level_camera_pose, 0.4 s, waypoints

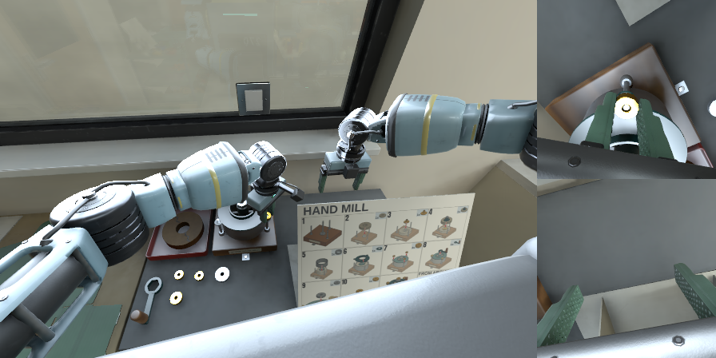R 215 472 439, 1 100 -1, 100 -1 10, 98. L -5 517 367, 0 100 0, -62 0 -78, 23. Base. Head -12 45. Camera 1436, 0 71 71, 100 0 0
R554618360501600499600499510098 L499629342500600500438500422023 B500500500 E500500

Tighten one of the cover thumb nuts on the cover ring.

R554618360502600499600499510098 L499629342500600500408500460014
